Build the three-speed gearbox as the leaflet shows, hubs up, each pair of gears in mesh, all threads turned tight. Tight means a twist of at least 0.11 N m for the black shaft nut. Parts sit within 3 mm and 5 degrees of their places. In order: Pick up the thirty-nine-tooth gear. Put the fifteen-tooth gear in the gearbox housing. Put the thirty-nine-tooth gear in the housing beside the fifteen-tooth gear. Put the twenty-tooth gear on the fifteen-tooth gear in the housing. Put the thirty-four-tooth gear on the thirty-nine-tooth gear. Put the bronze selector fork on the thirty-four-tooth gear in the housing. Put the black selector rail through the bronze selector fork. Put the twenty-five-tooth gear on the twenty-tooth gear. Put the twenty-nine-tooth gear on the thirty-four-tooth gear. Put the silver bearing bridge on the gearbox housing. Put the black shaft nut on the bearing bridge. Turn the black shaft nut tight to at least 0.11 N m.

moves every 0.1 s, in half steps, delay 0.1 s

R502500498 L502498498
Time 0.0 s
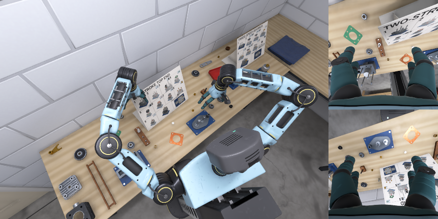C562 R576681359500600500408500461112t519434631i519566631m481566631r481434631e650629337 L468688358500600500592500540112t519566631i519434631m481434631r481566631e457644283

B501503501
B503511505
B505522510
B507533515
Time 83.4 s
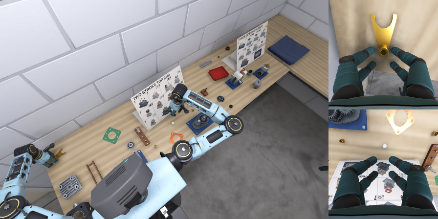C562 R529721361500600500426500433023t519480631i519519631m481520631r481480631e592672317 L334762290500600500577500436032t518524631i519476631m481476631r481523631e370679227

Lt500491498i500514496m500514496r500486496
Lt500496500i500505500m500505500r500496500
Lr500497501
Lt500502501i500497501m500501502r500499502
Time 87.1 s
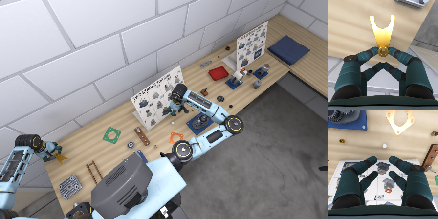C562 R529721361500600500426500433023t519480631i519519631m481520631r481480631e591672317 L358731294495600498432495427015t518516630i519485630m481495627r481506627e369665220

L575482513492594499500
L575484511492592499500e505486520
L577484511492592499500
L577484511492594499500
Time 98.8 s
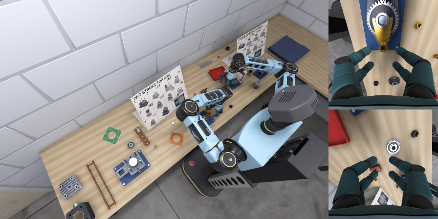C562 R618726425501600499542499409023t519480631i519519631m481520631r481480631e690676415 L598738374499600500440500580053t518535631i519466631m481468630r481533631e535665331

R377540490502398502500 L409438456500478498500
R403550492502412502500 L380448442500476500500
R435556494502430502500 L359462431500472500500m500499500
R464552496502446502500 L349472428498472502500
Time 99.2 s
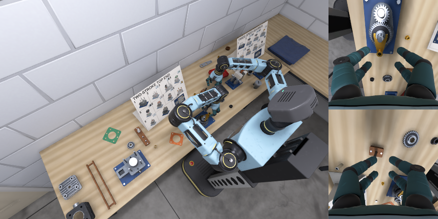C562 R599732424501600499584499445023t519480631i519519631m481520631r481480631e673679418 L583728367501600501432500573054t518536631i519465631m481465630r481535630e522660317

R484536497500466502500 L345480426498470502500e425500355
L345484424498470502500e440502350
R500508498500494502500 L343484424498470500500e454508345
R502502498 L343484424498472500500e468514346
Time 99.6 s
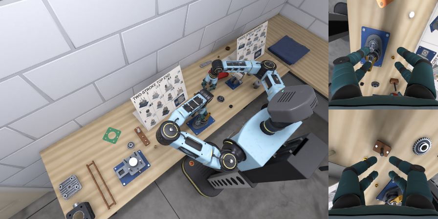C562 R595738424501600500593499462023t519480631i519519631m481520631r481480631e672680418 L558725356500600501421500561055t518536631i519465631m481465630r481535630e511660292

L345486424498472500500
L347486426498472502500
L361488433496474502500
L378488440496476502500
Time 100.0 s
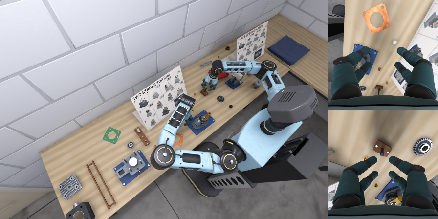C562 R595738424500600500593500462023t519480631i519519631m481520631r481480631e672680418 L533722345501600501412500548055t518536631i519465631m481465630r481535630e509664270

L403492452498482502500
L427494463498486502500
L454496477
hold
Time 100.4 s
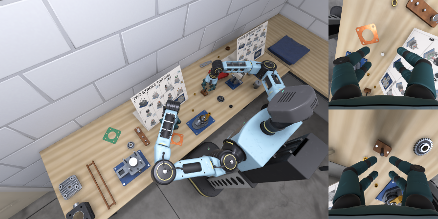C562 R595738424500600500593500462023t519480631i519519631m481520631r481480631e672680418 L518721338501600501408500539055t518536631i519465631m481465630r481535630e510666261

hold
hold
hold
hold
hold
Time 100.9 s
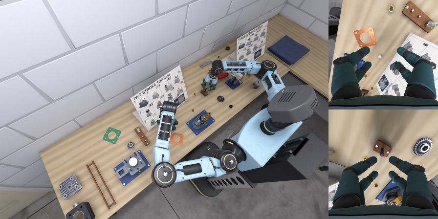C562 R595738424500600500593500462023t519480631i519519631m481520631r481480631e672680418 L516721337500600500407500538055t518536631i519465631m481465630r481535630e510666261

hold
L504498500
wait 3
R504502500500480500500
R506506500500462500500
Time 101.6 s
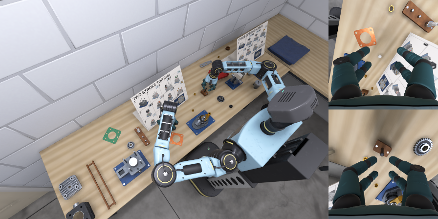C562 R595738424500600500593500463023t519480631i519519631m481520631r481480631e672680418 L516721337500600500408500538055t518536631i519465631m481465630r481535630e510666261

R508510499500444500500
R510512497500438500500
R510516497502436500500
R510522497502442502500
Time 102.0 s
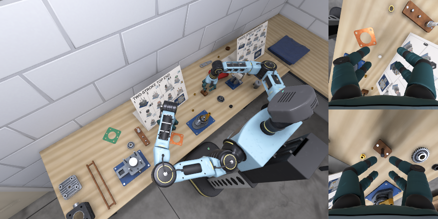C562 R596740424500600500600500491023t519480631i519519631m481520631r481480631e673681418 L516721337500600500408500538055t518536631i519465631m481465630r481535630e510666261

R508530499500458502500
R504538500
R502536500500490500500
R502530498t500504500i500496500m500495500r500506500
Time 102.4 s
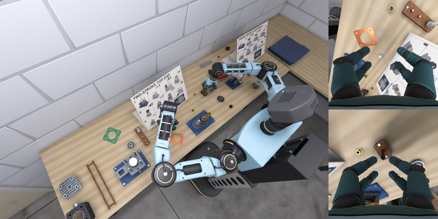C562 R597745424500600500599500513023t519480631i519519631m481520631r481480631e673683418 L516721337500600500408500538055t518536631i519465631m481465630r481535630e510666261

R502518498
Rt500504500i500496500
Rt500504500i500496500m500495500r500506500
Rt500504500i500496500m500495500r500506500
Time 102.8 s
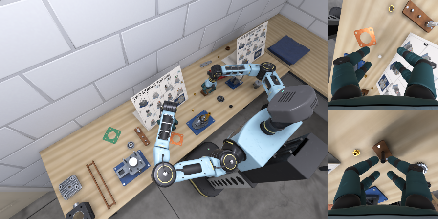C562 R597748424500600500599500514015t519484631i519516631m481516631r481486631e673684418 L516721337500600500408500538055t518536631i519465631m481465630r481535630e510666261

Rt500504500i500496500m500495500
Rt500504500i500496500m500495500r500506500
Rt500504500i500496500m500495500r500506500
Rt500499500i500501500m500495500
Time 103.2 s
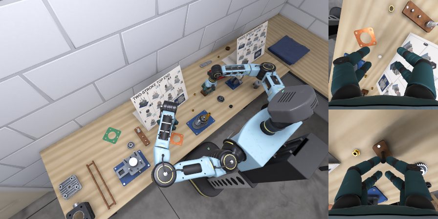C562 R597748424500600500599500514008t519488631i519512631m481510631r481492631e673684418 L516721337500600500407500538055t518536631i519465631m481465630r481535630e510666261

Rt500499500i500501500m500495500
Rt500504499i500494498m500496498r500505498
Rt500510496i500485494m500487493r500514492
Rt500516493i500477489m500480488r500522487
Rt500516492i500476487m500478487r500523485
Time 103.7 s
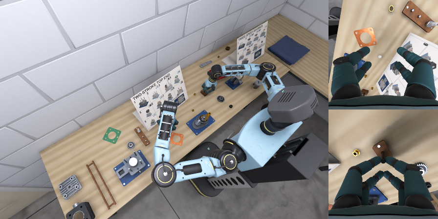C562 R597748424500600500599500514005t519490631i519511631m481507631r481495631e673684418 L516721337500600500408500538055t518536631i519465631m481465630r481535630e510666261

hold
R502492500r500522486
R502484500t500514493
R502476500
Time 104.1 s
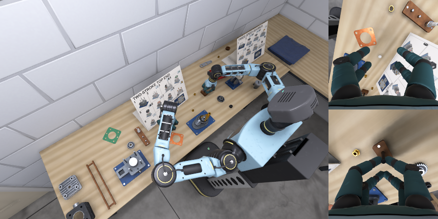C562 R597748424500600500599500514004t519491630i519511631m481506630r481496630e673683418 L516721337500600500408500538055t518536631i519465631m481465630r481535630e510666261

R502470498
R502466498
R502466498
R502474498
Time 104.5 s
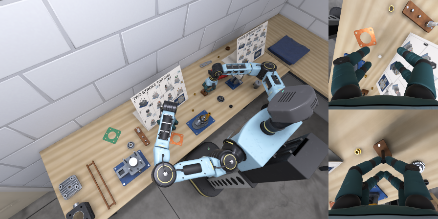C562 R597743424500600500599500514004t519491630i519511631m481506630r481496630e674682418 L516721337500600500408500538055t518536631i519465631m481465630r481535630e510666261

R502484498
hold
hold
hold
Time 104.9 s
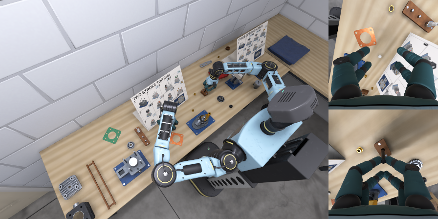C562 R597740423500600500599500514004t519491630i519511631m481506630r481496630e674681418 L516721337500600500408500538055t518536631i519465631m481465630r481535630e510666261

hold
hold
R502500500
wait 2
R502484498500488500500
R503470492500476500500
R504452476500460500500
R505446456502446500500
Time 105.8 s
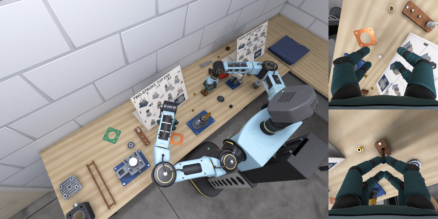C562 R597738423500600500598500521004t519491630i519511631m481506630r481496630e674680418 L516721337500600500408500538055t518536631i519465631m481465630r481535630e510666261

R505448430502430500500
R506456407502418498500
R507464391502410498500
R509470383500408498500
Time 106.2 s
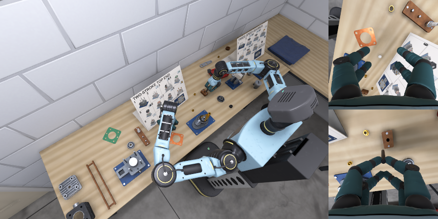C562 R598730412500600502583499556004t519491630i519511631m481506630r481496630e674677419 L516721337500600500408500538055t518536631i519465631m481465630r481535630e510666261

R510474379500406498500
R510476379500406498500
R510478381500408498500
R509480383500410498500e450488499
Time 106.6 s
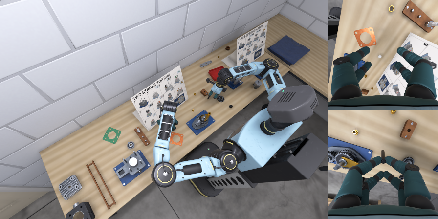C562 R599726393499600502544498590004t519491630i519511631m481506630r481496630e670676419 L516721337500600500408500538055t518536631i519465631m481465630r481535630e510666261

R509488393500418496500
R508494407500428498500
R507506429500442498500
R507512451500458498500
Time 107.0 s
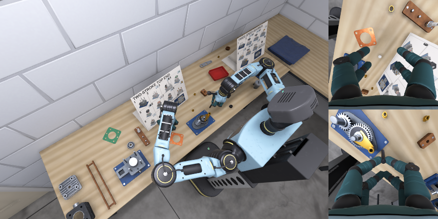C562 R600724377500600503501497600004t519491630i519511631m481506630r481496630e662675418 L516721337500600500408500538055t518536631i519465631m481465630r481535630e510666261

R504514472500474498500
R503508486
hold
hold
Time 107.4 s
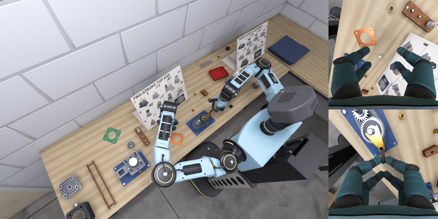C562 R600726372500600503487497599004t519491630i519511631m481506630r481496630e659676418 L516721337500600500408500538055t518536631i519465631m481465630r481535630e510666261

hold
R500506498498500502500
R496514496
R496520496
R498520498
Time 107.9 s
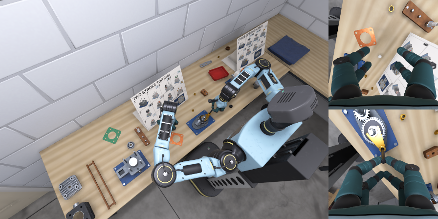C562 R600727372500600502486498599004t519491630i519511631m481506630r481496630e659677418 L516721337500600500408500538055t518536631i519465631m481465630r481535630e510666261

R502522498
R502526500
R504528500
R504528500
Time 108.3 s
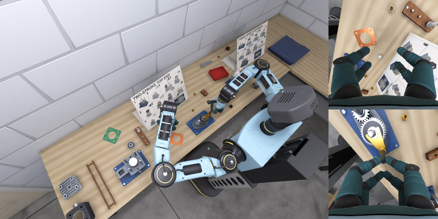C562 R599731372500600502486498599004t519491630i519511631m481506630r481496630e659679418 L516721337500600500408500538055t518536631i519465631m481465630r481535630e510666261

R504524500
R502524500
R502528500
R502532500
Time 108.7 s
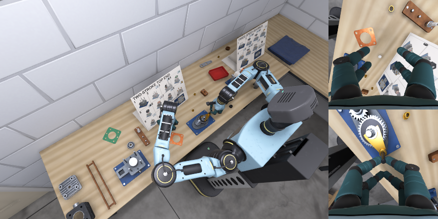C562 R599736372500600502486498599004t519491630i519511631m481506630r481496630e660681418 L516721337500600500408500538055t518536631i519465631m481465630r481535630e510666261

R502530500
R502524500
R502514500
hold
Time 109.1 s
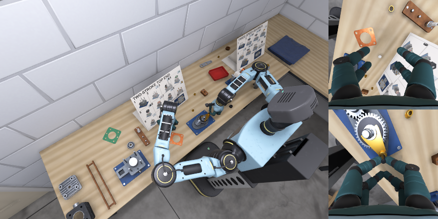C562 R599740372500600502486498599004t519491630i519510631m481506630r481496630e660683418 L516721337500600500408500538055t518536631i519465631m481465630r481535630e510666261

hold
hold
hold
Rt500507497i500487494m500489494r500512494 L484504493
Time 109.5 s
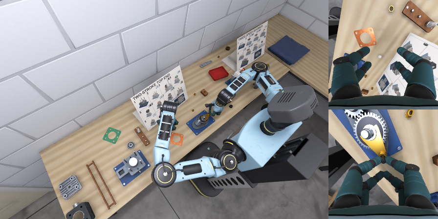C562 R599741372500600502486498599004t519491630i519511631m481506630r481496630e660683418 L516721337500600500408500538055t518536631i519465631m481465630r481535630e510666261

Rt499500500i500501500m500501500r500501500 L461508484
Rt500498500i500502500m500502500r500498500 L432514472e506506476
R502498498t500496500i500504500m500504500r500496500 L407518464
R502488498t501491500i500508500m500509500r500487500 L383524453
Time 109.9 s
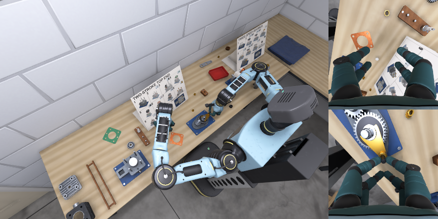C562 R599741372500600502486498599009t518488630i519513631m481509631r481494631e660683418 L507723334501600500408501538055t518536631i519465631m481465630r481535630e511667257

R502476500t500497500i500502500m500503500r500494500 L364528447
R504460502498498500500t500488500i500512500m500514500r500484500 L352530441
R506448506494498500500t500479500i500521500m500523500r500476500 L348532440
R515440515494496500500t500477500i500522500m500525500r500474500 L350534442
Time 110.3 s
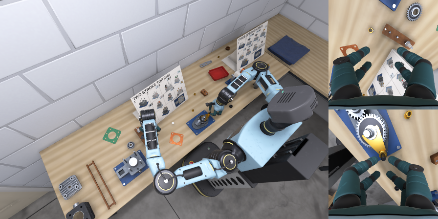C562 R600736372499600501486499599032t518475631i519524631m481521631r481479631e661681418 L484728326501600500408501538055t518536631i519465631m481465630r481535630e511670254

R526438530496494500500m500519500 L356540443e492504525
R544446553498492500500t500493500 L375554450e490506531
R561456574500490500500i500504500 L397570459e490506537
R578468595500488498500 L426586469
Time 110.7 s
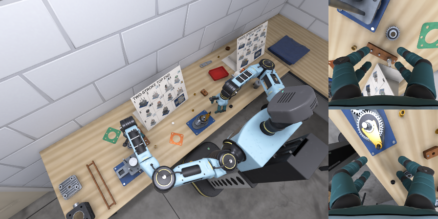C562 R605727379499600499482500598063t519460631i519539631m481539631r481460631e671677419 L463736318502600500408502538055t518536631i519465631m481465630r481535630e510671258

R589474608500488498500 L451592479
R596480614502486498500 L471586488
R594482614502488498500 L486570493
R587486605502488498500 L496546496
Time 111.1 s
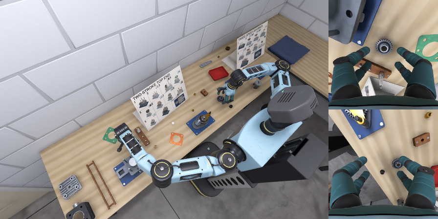C562 R619723397499600499475500597064t519460631i519540631m481540631r481460631e694675414 L456750315501600500408501538055t518536631i519465631m481465630r481535630e509674263

R576488591502490498500
R561490570500492500500
R546492553502494500500
R528494532
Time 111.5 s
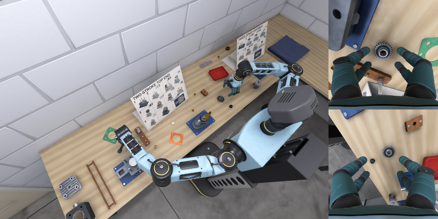C562 R629721409499600499470501595064t519460631i519540631m481540631r481460631e706674408 L456753315500600500408500538055t518536631i519465631m481465630r481535630e509675264

hold
hold
hold
R502500500
hold
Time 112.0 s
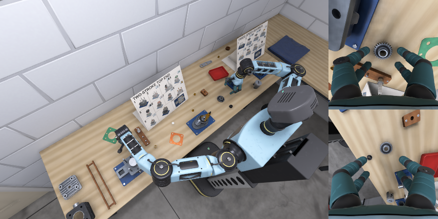C562 R631721411499600500469500595064t519460631i519540631m481540631r481460631e707674407 L456753315500600500408500538055t518536631i519465631m481465630r481535630e509675264

L502500500
L502514502
L504532504
L504544502
L504546502
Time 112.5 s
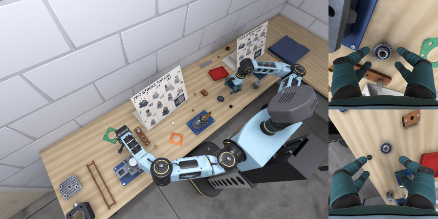C562 R631721412499600500469500595064t519460631i519540631m481540631r481460631e707674407 L456757315500600500408500538055t518536631i519465631m481465630r481535630e509677265

L504538500
L502528500
L502518498
hold
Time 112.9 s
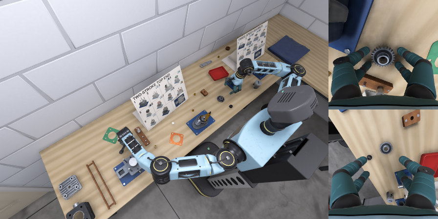C562 R631721411499600500469500595064t519460631i519540631m481540631r481460631e707674407 L457763316500600500408500538055t518536631i519465631m481465630r481535630e508679267

hold
Lt500494500i500506500m500506500r500494500
L502502500t500488500i500512500m500512500r500488500
hold
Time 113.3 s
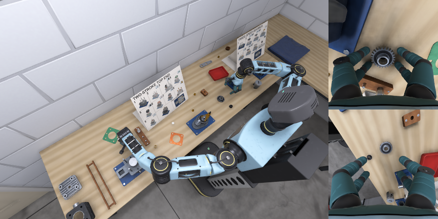C562 R631721412499600500469500595064t519460631i519540631m481540631r481460631e707674407 L457763316500600500408500538048t518532631i519468631m481469630r481531631e508679267

Lt500488500i500512500m500511500r500490500
Lt500494499i500511498m500510498r500490498
Lt500486495i500524492m500523492r500477492
L502502498t500479491i500534485m500534485r500467485
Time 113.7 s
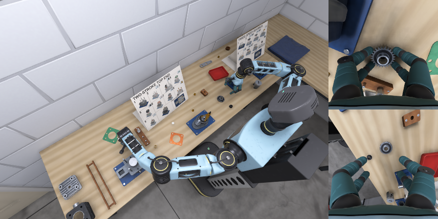C562 R631721412499600500469500595064t519460631i519540631m481540631r481460631e707674407 L457763316500600500408500538037t518526631i519473631m481474631r481525631e508679267

L502498498m500532486
L500490498r500470487
L500482498r500471487
L502476498
